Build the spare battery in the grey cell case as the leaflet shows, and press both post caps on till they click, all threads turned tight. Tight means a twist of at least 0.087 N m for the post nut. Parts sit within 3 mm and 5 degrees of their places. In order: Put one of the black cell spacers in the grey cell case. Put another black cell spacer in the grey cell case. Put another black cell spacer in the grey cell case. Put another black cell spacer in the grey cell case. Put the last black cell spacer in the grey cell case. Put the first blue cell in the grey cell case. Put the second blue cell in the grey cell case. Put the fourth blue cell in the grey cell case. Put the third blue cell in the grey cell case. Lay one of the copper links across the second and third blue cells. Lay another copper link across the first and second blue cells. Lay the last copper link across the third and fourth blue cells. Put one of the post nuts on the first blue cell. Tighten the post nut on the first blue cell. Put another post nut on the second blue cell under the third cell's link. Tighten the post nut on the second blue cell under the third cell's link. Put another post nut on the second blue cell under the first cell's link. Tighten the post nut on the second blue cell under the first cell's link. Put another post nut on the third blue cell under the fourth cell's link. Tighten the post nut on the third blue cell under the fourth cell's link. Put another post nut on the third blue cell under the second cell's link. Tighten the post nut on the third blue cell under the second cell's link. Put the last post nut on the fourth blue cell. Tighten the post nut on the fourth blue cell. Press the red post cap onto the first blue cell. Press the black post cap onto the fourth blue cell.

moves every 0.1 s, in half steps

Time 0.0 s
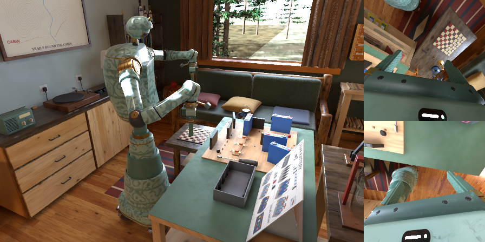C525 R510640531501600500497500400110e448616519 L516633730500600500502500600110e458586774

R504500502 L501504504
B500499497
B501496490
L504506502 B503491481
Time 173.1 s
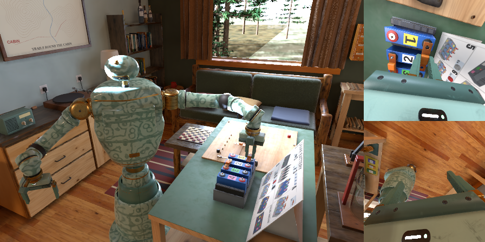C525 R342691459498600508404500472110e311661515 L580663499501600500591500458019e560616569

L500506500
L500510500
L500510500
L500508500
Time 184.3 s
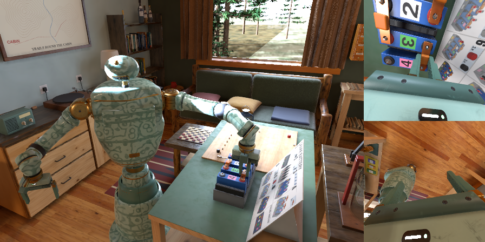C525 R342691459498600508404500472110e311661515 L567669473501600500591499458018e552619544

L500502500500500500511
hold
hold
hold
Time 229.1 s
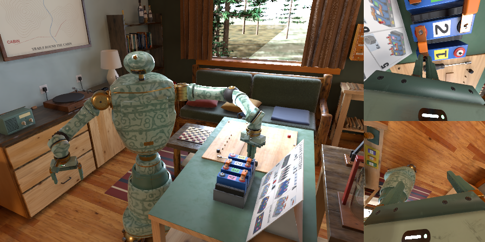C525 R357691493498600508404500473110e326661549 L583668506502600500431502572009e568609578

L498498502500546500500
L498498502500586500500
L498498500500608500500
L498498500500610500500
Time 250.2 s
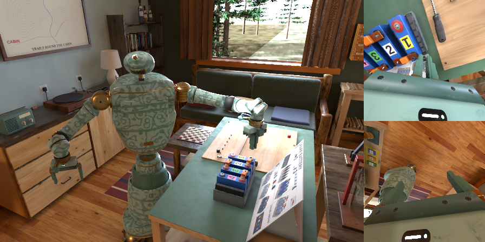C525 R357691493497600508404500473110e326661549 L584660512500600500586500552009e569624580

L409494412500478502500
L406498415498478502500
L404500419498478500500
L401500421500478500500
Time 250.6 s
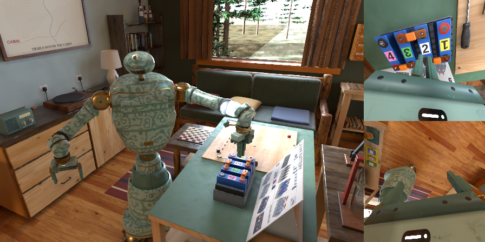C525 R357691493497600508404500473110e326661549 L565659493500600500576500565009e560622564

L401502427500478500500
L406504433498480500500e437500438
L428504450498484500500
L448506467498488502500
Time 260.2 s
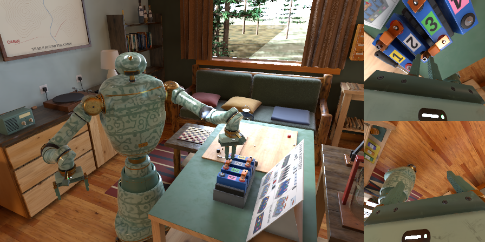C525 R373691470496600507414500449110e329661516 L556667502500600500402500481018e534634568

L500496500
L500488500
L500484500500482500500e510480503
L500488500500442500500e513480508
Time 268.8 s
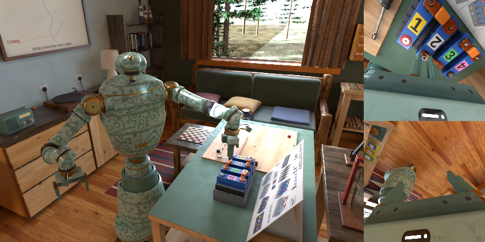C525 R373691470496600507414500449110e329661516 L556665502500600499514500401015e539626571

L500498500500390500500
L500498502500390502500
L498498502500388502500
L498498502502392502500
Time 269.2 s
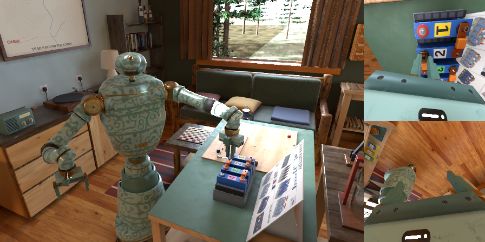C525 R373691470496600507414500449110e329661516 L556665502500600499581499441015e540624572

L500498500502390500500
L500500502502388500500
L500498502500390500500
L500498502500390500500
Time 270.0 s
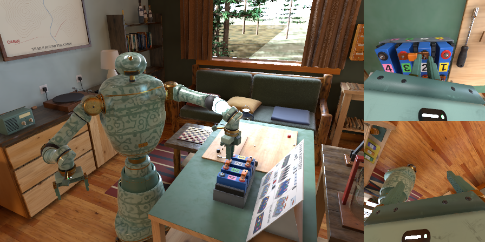C525 R373691470496600507414500449110e329661516 L556665502501600500555499583015e542618573

L500498502500390500500
L500500502500392502500
L500500502500390502500
L498500502502388500500
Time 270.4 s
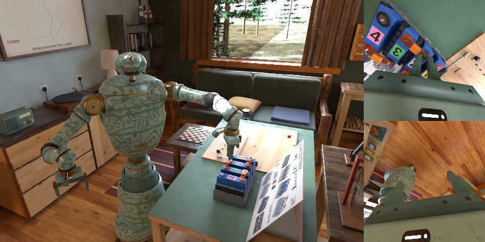C525 R373691470496600507414500449110e329661516 L556665502500600500479500598015e542616574

L498498500502396500500
L498506500500428500500
L500514500500462500500
L500510502500488500500
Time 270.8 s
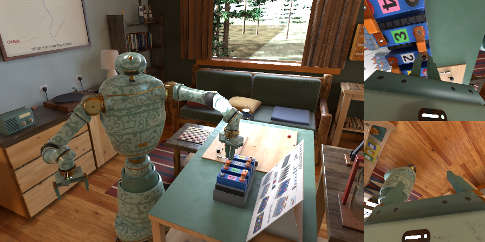C525 R373691470496600507414500449110e329661516 L556667502500600501431499573015e542614573

hold
L500500502
L500500500500500500485
hold
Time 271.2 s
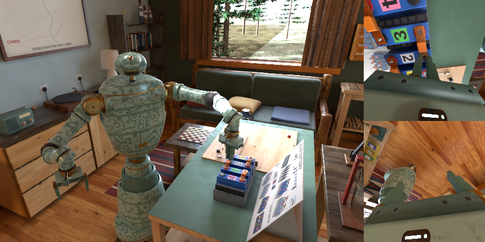C525 R373691470496600507414500449110e329661516 L556667502500600501431499572009e542615573

hold
hold
L500498502498508500500
L500498502498544500500
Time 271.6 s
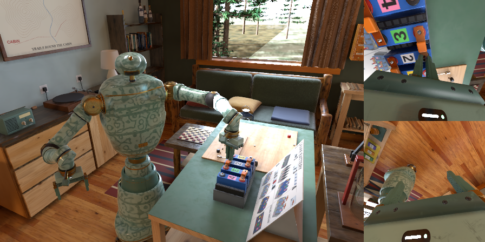C525 R373691470496600507414500449110e329661516 L556667502500600500435500576009e542615573

L500498500500586500500
L500498500500608500500
L500498500498612500500
L500498500498612500500
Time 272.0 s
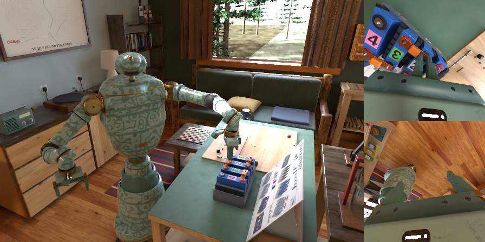C525 R373691470496600507414500449110e329661516 L556667502500600500505500600009e542617573

L502498500498612500500
L502498500500612500500
L502498500498612500500
L502498500498614500500
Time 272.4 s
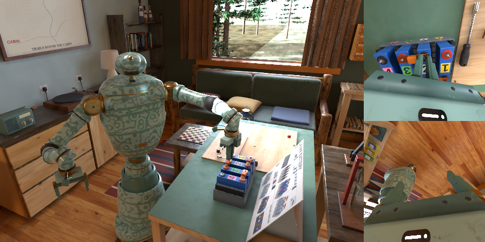C525 R373691470496600507414500449110e329661516 L556667502500600500576500565009e541621573

L502498500498612498500
L502498500498612498500
L500498500498612498500
L500498500498612500500
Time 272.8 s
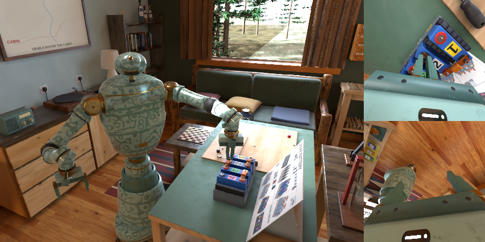C525 R373691470496600507414500449110e329661516 L556667502500600500599500489009e541624573

L500498500500612500500
L500498500498610498500
L500498500498612498500
L502498500498612500500
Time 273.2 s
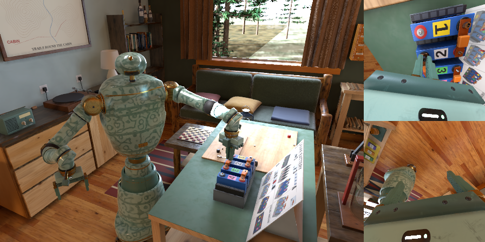C525 R373691470496600507414500449110e329661516 L556667502500600500561500420009e540626572

L500498500500612500500
L500498500498612498500
L500498500498614500500
L500498500498612500500
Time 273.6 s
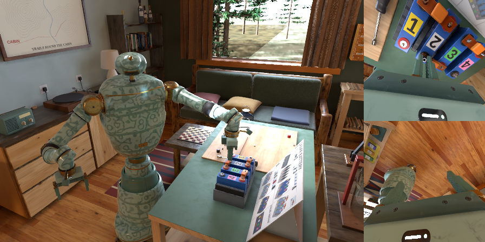C525 R373691470496600507414500449110e329661516 L556668502499600500483500401009e539628571

L502498500500612500500
L502498500498612498500
L502498500498612498500
L502498502498610500500
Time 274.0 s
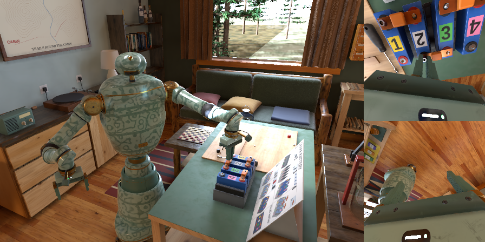C525 R373691470496600507414500449110e329661516 L556668502499600500417500444009e537630570

L502498502500604500500
L502498500500568498500
L502498500500526498510
L502498500498504500503
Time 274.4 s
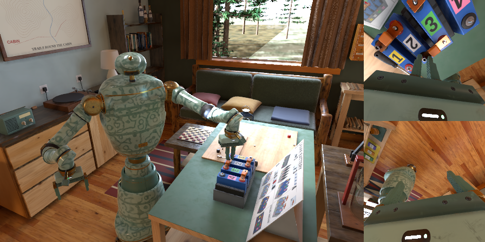C525 R373691470496600507414500449110e329661516 L556667502500600501402500481016e536631569

hold
hold
hold
hold
L500490502
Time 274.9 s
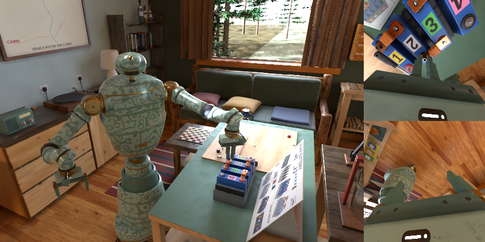C525 R373691470496600507414500449110e329661516 L556667502499600500402499481012e536631569

L500482502500492500500
L500484500500456500500
L500494500502416500504
L498498500502394500500
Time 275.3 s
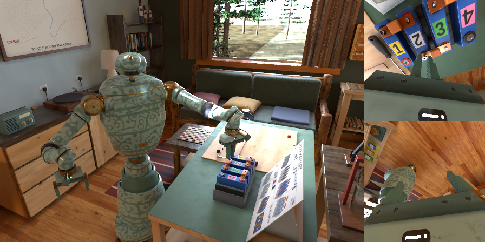C525 R373691470496600507414500449110e329661516 L556665502499600500417500444016e537629569

L498498502500390500500
L500498502500388500500
L500498502500390502500
L500500500500390502500
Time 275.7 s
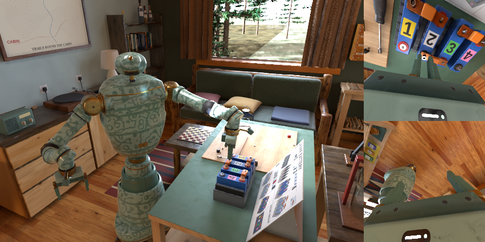C525 R373691470496600507414500449110e329661516 L556665502499600500484500401016e539627571

L500500500500390500500
L500498502500390500500
L500498502500390500500
L498498502502390502500
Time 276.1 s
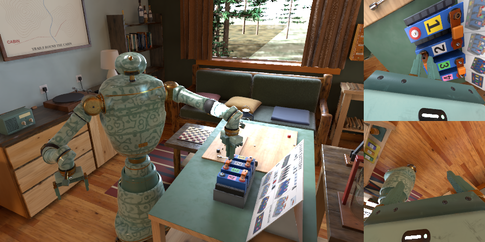C525 R373691470496600507414500449110e329661516 L556665502500600499560499420016e540625572

L498498500502388502500
L500498500500390500500
L500500502500390500500
L500498502500390500500
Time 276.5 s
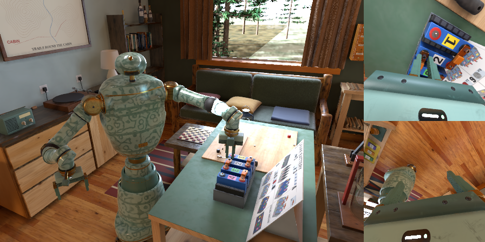C525 R373691470496600507414500449110e329661516 L556665502501600500599499487016e541622573

L500498502500388502500
L498500500500390502500
L500500502502388500500
L500500502502390500500
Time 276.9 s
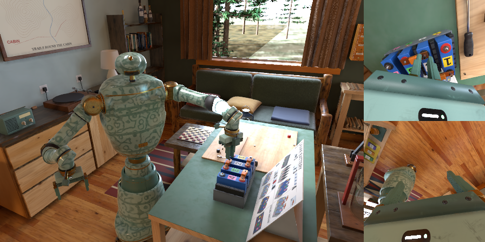C525 R373691470496600507414500449110e329661516 L556665502501600501578499563016e541619573

L500498502500388500500
L500498502500390500500
L498498502500390502500
L498498500500388500500
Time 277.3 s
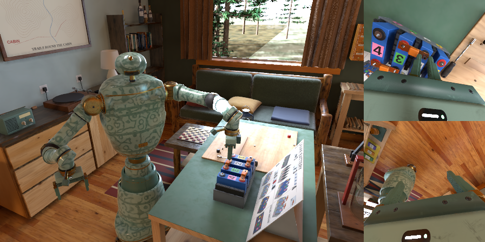C525 R373691470496600507414500449110e329661516 L556665502500600501508499600016e542616573

L500500500500390500500
L500498500500390500500
L500500502500396502500
L500508502500430500500
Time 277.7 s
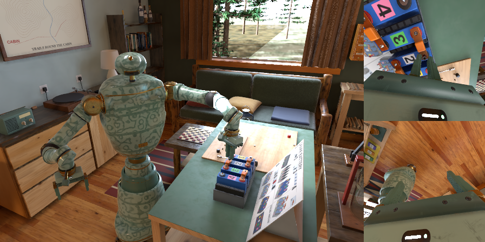C525 R373691470496600507414500449110e329661516 L556665502500600500438500578016e542614573

L500514502500462500500
L498512500
hold
L498500502500500500500
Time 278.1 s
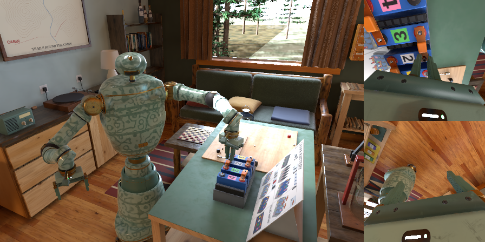C525 R373691470496600507414500449110e329661516 L556667502500600501431500572016e542614573

L500498502500500500484
hold
hold
hold
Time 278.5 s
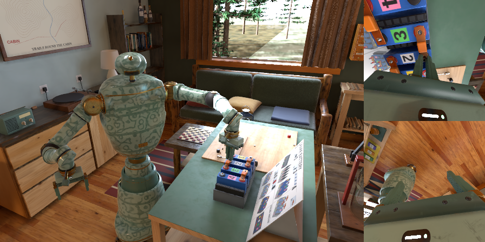C525 R373691470496600507414500449110e329661516 L556667502500600501430499572009e542614573

L500498500500508500500
L500498500500546500500
L500498500498586500500
L500498500498606500500
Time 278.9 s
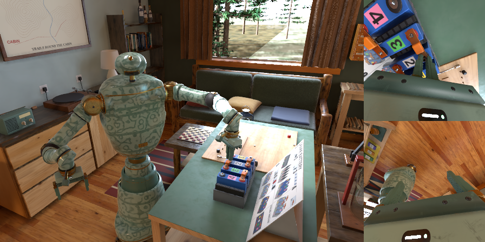C525 R373691470496600507414500449110e329661516 L556667502500600500465500594009e542615573

L500498500498612500500
L500498500500612500500
L502498500498612500500
L502498500498610500500
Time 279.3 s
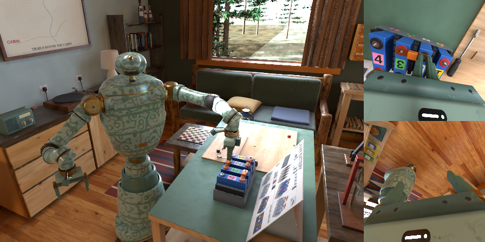C525 R373691470496600507414500449110e329661516 L556668502500600500544500590009e542619573

L502498500498612498500
L502498500498612498500
L502498500498610500500
L502498500498612500500
